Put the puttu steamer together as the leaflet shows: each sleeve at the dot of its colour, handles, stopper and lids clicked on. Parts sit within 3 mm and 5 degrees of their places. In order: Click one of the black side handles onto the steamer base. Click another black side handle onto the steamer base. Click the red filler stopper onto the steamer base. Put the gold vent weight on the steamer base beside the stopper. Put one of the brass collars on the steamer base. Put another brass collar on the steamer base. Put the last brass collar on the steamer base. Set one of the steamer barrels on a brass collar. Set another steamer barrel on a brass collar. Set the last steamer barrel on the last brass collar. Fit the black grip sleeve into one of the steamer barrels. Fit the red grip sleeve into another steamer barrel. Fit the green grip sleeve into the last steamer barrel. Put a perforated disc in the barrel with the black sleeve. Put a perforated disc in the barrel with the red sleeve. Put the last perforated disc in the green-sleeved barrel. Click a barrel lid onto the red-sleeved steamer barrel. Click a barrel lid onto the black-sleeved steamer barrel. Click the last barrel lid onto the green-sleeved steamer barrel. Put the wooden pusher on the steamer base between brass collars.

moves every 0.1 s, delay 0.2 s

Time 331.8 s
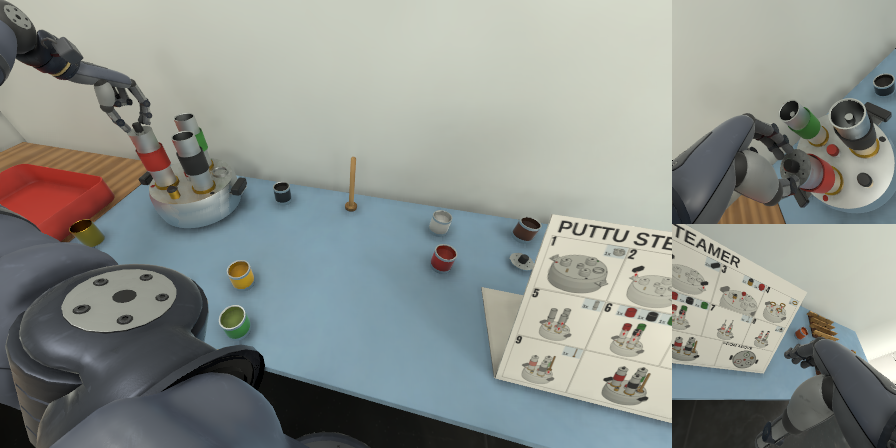C545 R641569245500600500564500577096t515488623i521606624m504606625r487607622l472604602e614552153 L385569404499600501459501409028t515475625i524432625m506432626r490459564l478460558e386540307 E540545

L516508456500514500500
L517520454500515500500r500500501
L517528456499515499500
L517531457499515499500
L517531458499514499500
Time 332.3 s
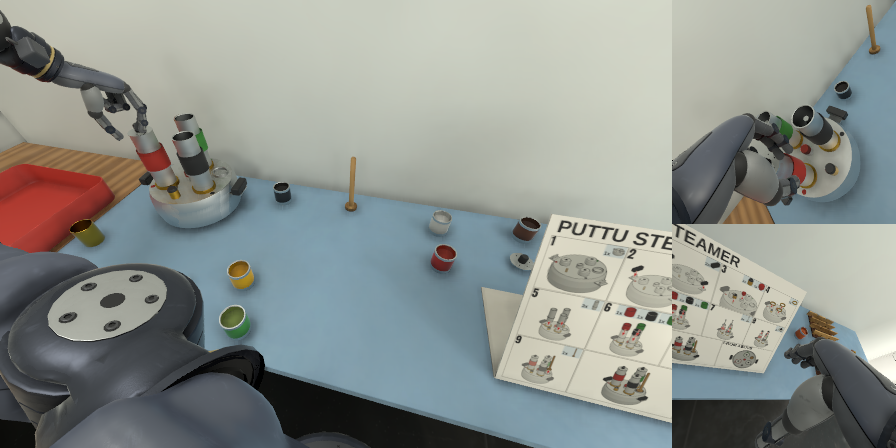C545 R641569245500600500564500577096t515488623i521606624m504606625r487607622l472604602e614552153 L392568387498600501442500419028t515475625i524432625m506432626r490460566l479461560e381540293 E540545

L517532458499514499500
L517533459499514499500
L516535460499513499500
L515536461499513500500
L515536462499513500500
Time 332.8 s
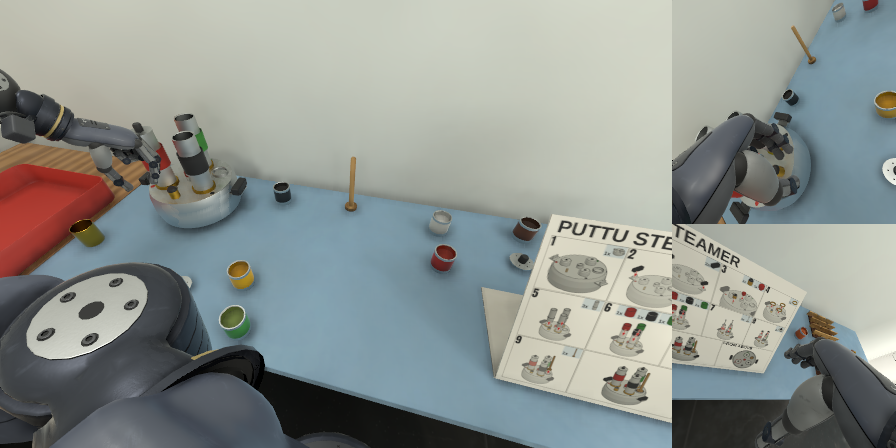C545 R641569245500600500564500577096t515488623i521606624m504606625r487607622l472604602e614552153 L401585364499600501423500437028t515475625i524432625m506432626r490460566l479461560e377547274 E540545

L515537463500512499500
L514538465500512499500
L513539468499511500500
L511538473499509500500
L507532482499506499500
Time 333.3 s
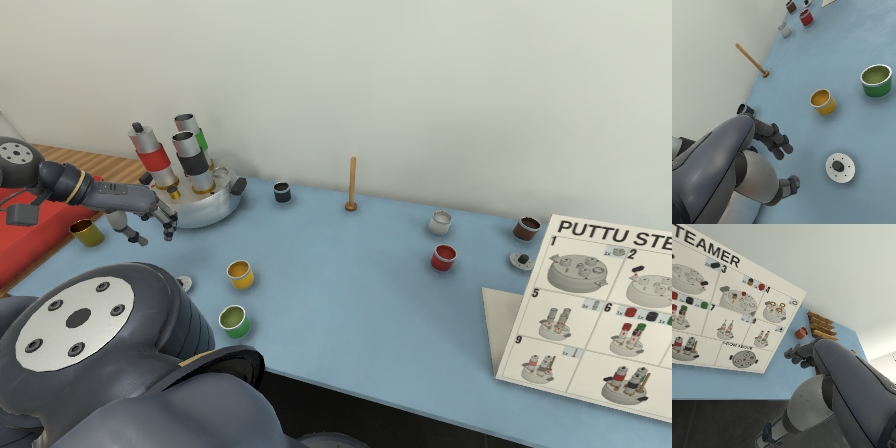C545 R641569245500600500564500577096t515488623i521606624m504606625r487607622l472604602e614552153 L409605344499600501410500456028t515475625i524432625m506432626r490460566l479461560e378555258 E540545

L503523491e501504496
L501512497500501500500e500499499
hold
hold
hold
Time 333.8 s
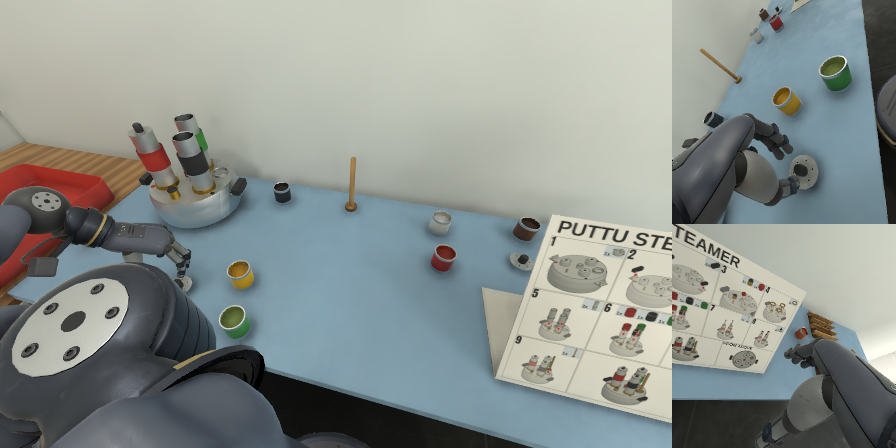C545 R641569245500600500564500577096t515488623i521606624m504606625r487607622l472604602e614552153 L412620336500600500406500465028t515475625i524432625m506432626r490460566l479461560e380559254 E540545

hold
hold
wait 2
L501507501t500501500i500499500m500498500
L501513502
L500517502i500499500e499499505
